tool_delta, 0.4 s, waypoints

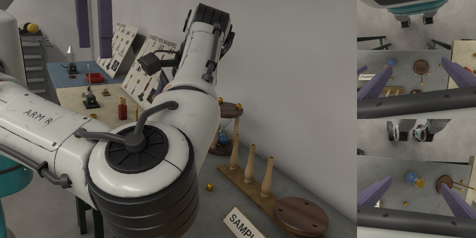R -17 289 566, -25 93 27, -35 -35 87, 128. L -186 123 706, 0 100 0, -56 0 83, 128. Base. Camera 453, 2 38 92, 100 -4 0

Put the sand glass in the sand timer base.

R499539498526495494500 L500500500500500500500 B500500500
